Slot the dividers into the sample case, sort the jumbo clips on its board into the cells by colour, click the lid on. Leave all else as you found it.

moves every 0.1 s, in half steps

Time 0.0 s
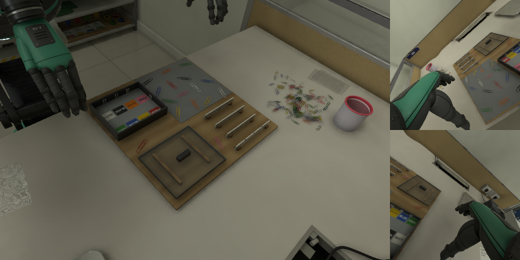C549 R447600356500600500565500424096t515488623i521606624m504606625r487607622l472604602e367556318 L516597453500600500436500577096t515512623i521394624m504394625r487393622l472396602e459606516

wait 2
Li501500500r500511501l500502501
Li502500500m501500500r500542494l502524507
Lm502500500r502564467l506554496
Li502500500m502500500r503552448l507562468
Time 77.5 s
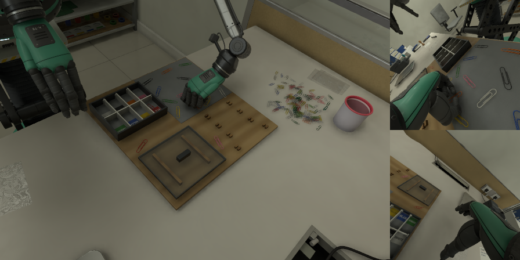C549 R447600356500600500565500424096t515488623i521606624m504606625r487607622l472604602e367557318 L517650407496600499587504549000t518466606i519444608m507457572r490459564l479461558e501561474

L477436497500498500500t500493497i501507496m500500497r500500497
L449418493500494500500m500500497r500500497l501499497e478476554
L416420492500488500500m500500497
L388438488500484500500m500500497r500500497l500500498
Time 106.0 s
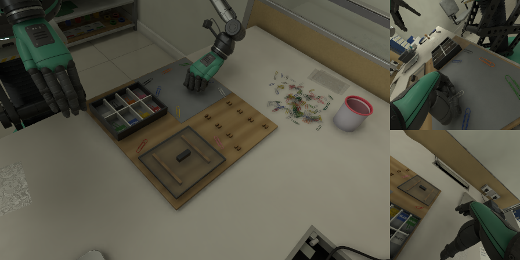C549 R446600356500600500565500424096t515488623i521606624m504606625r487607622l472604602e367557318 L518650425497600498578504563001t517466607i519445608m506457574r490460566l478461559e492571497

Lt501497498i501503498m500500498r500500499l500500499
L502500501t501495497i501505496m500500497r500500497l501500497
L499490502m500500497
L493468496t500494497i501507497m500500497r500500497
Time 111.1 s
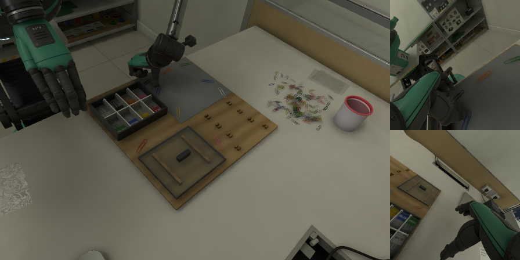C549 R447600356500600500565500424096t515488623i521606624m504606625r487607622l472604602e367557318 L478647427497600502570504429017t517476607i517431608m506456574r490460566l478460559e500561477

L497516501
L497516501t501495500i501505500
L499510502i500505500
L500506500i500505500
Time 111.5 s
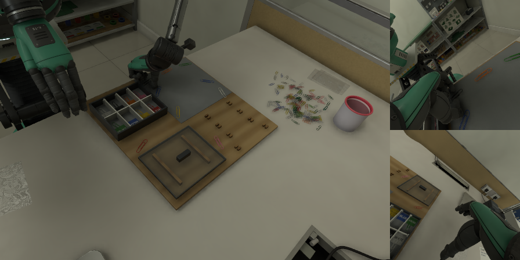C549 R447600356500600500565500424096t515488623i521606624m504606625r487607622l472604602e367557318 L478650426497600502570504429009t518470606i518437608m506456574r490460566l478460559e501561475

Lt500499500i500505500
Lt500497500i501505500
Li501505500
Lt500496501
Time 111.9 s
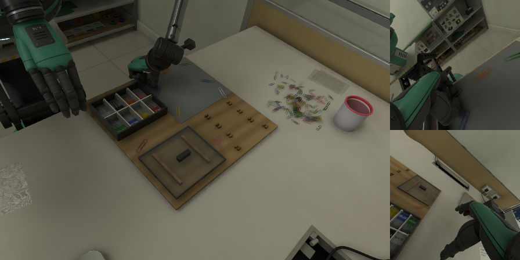C549 R447600356500600500565500424096t515488623i521606624m504606625r487607622l472604602e367557318 L478650426497600502570504429004t518468606i519443607m506456574r490460566l478460559e501561475

Lt500496501i500504501
Lt500496501i500504501
Lt500501500i499500500
Lt500498498i500502498m500500499r500500499
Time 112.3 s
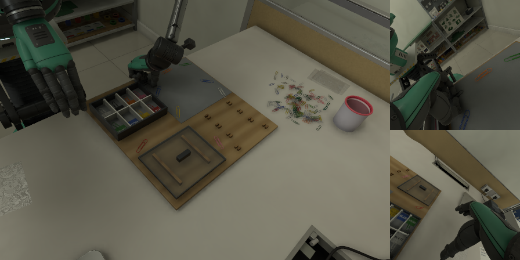C549 R446600356500600500565500424096t515488623i521606624m504606625r487607622l472604602e367557318 L478650427497600502570504429001t517466607i519445608m506456574r490460566l478460559e501561475

L500500500t501496497i501504497m500500497r500500497l501500498
L500490500t501494497i501505497
L498468499500496500500m500500497r500500497l501499497
L494436494500492500500t500494497i501507497m500500497r500500497
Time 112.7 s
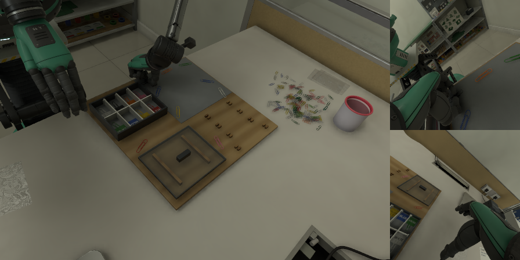C549 R447600356500600500565500424096t515488623i521606624m504606625r487607622l472604602e367557318 L478649426497600502570504429001t518466606i519444608m506456572r490460563l479460557e500561477

L491412484500478500500m500500497l500500498
L484404471500462500500m500500497r500500497l500500498
L478412457500444500500
L472426447500430500500m500500497r500499497l500499498
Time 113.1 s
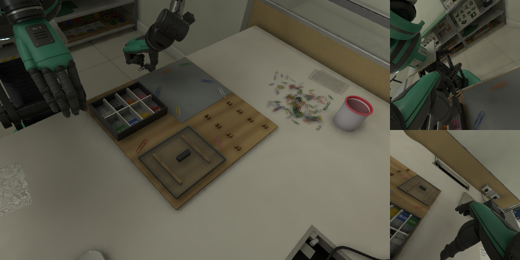C549 R447600356500600500565500424096t515488623i521606624m504606625r487607622l472604602e367557318 L475630421497600501585503448000t517466606i519444608m507456568r490460560l479460554e498558482

L468448440501420503500
L466466437499416502500m500500497r500499498l500499498
L465486434499414502500
L465504434499412502500m500499498r499499498l500499498
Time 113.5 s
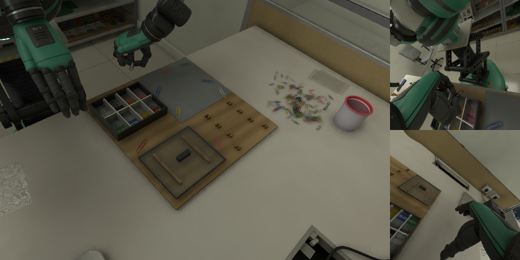C549 R447600356500600500565500424096t515488623i521606624m504606625r487607622l472604602e367557318 L469622410497600500600503493000t517466606i519444608m507456565r490459558l478459552e497558486

L466524437499414502500
L468544437497418501500e499520511
L472564447497430501500m500499499r500498499
L479580459497446501500
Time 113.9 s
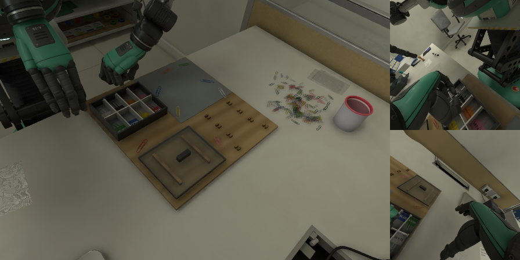C549 R447600356500600500565500424096t515488623i521606624m504606625r487607622l472604602e367557318 L462630397496600499585504553001t517466606i519444608m507455563r490458556l478458551e497561487

L488574476498466499500
L492554489498484499500
L496530498
hold
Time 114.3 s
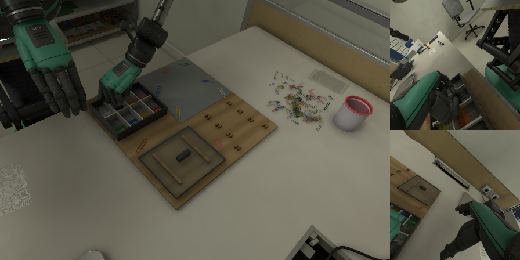C549 R447600356500600500565500424096t515488623i521606624m504606625r487607622l472604602e367557318 L460641393496600498576504565001t517466606i519444608m507454563r490457555l478458551e498561483

L500504500
hold
hold
Lt500496498i501505497
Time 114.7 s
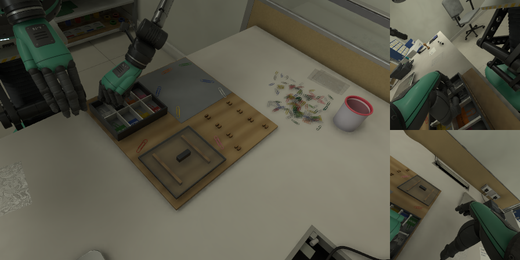C549 R447600356500600500565500424096t515488623i521606624m504606625r487607622l472604602e367557318 L460642393497600497576504565001t517466606i519444608m507454563r490457555l478458551e498561483

L500500500t500498499i500502499
Lt500501500i500499500
L500496500t500502500i500498500
L503490506500504500500t500503500i500497500
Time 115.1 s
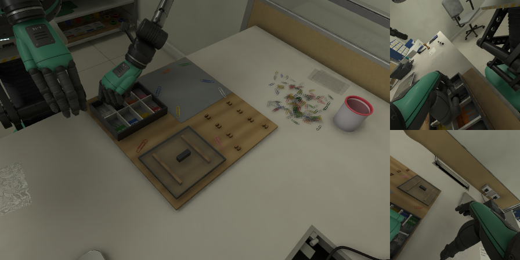C549 R447600356500600500565500424096t515488623i521606624m504606625r487607622l472604602e367557318 L460642393497600497576504565003t517467606i519443608m507454563r490457555l478458551e498561483

L509484516500512500500t500505500i499492500m500501504r500501502l500501501
L525484538500530500500t499509500i498488500m500501506r500502506l501502505
L538486561500550500500t500507500r500502504l500502503
L547490577500564500500t500504500m500500506r500503504l501502506
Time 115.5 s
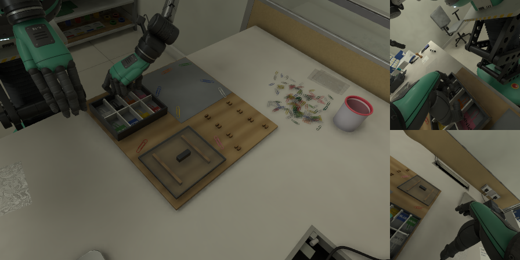C549 R447600356500600500565500424096t515488623i521606624m504606625r487607622l472604602e367557318 L465639402496600498589504545017t517476606i517432608m507455568r490459560l478460554e497564488

L552494582502570501500m500501505r500502504
L554498585502572501500m500501505l501501504
L554500585503572499500
L553504587503572499500r500500502l500500501
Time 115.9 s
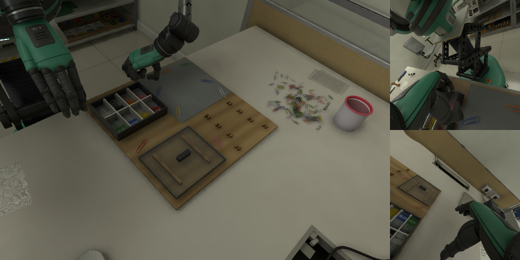C549 R447600356500600500565500424096t515488623i521606624m504606625r487607622l472604602e367557318 L476638419496600499600504498017t517476606i517431608m507457574r490461564l479461559e495567493

L553508587503574499500
L556512586503574499500
L555516584504572497500r500499501
L548522575504564497500
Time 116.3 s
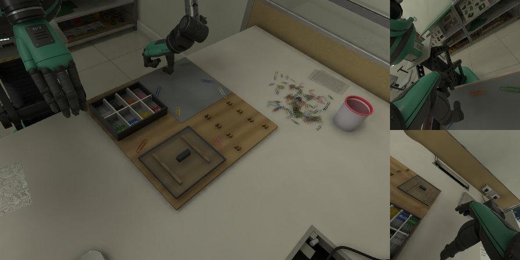C549 R447600356500600500565500424096t515488623i521606624m504606625r487607622l472604602e367557318 L487641435496600501587504451017t517476606i517431608m507457574r490460565l478461559e493568495

L540528565504554497500
L527530544503536499500
L515526524503520499500
L506518510
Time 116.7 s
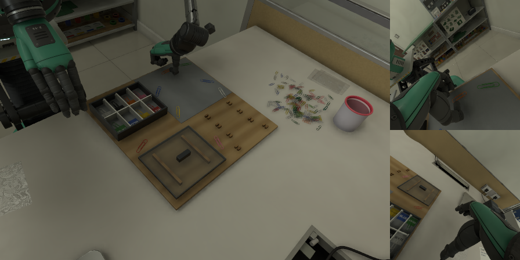C549 R447600356500600500565500424096t515488623i521606624m504606625r487607622l472604602e367557318 L492646443496600502575504433017t517476606i517431608m507457574r490460566l478461559e493570496

hold
hold
hold
L502510501498500499500t500495500i501505500
L502518501
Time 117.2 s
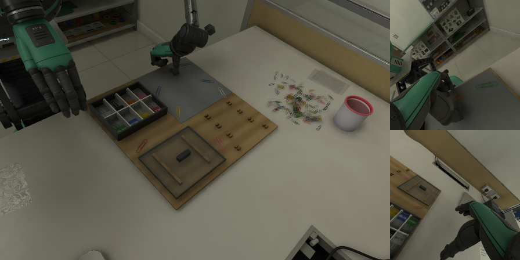C549 R447600356500600500565500424096t515488623i521606624m504606625r487607622l472604602e367557318 L492648443497600502574504433016t517475606i517432608m507457574r490460566l478461559e493570496

L502518501i501505500
L502510501500502500500t500498500i500505500
Li500505500
L500504500t500498500i500505500
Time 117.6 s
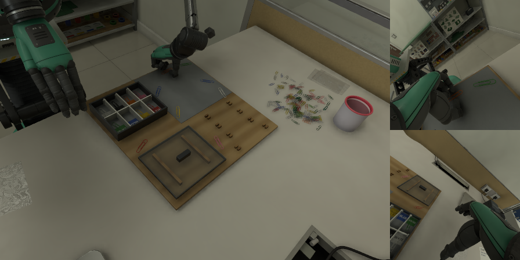C549 R446600356500600500565500424096t515488623i521606624m504606625r487607622l472604602e367557318 L493650443497600502573503432008t517471606i518438608m507457574r490460566l478461559e493569495

Lt500497500i500505500
Lt500496500i500505500
Lt500496501
Lt500496501i500504501
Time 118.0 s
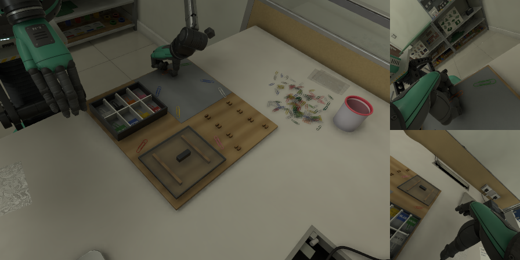C549 R446600356500600500565500424096t515488623i521606624m504606625r487607622l472604602e367557318 L493650443497600502573503432002t517467606i519444607m507457574r490460566l478461559e494569495

Li500504501
Lt500501500i500501500
Lt501498498i501502498m500500499r500500499
L502500501t501496497i501504497m500500497r500500497l501499498
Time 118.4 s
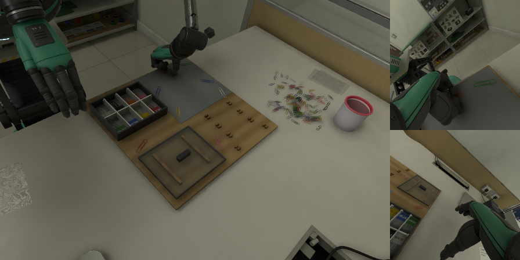C549 R446600356500600500565500424096t515488623i521606624m504606625r487607622l472604602e367557318 L493650443497600502573503432001t517466606i519445608m507457574r490460566l478461559e493569495

L502492501t501494497i501505497
L497470496500494500500m500500497r500500497l501499497
L491442486500486500500t500494497i501507497m500500497r500500497
L481426472500470500500m500500497l500500498
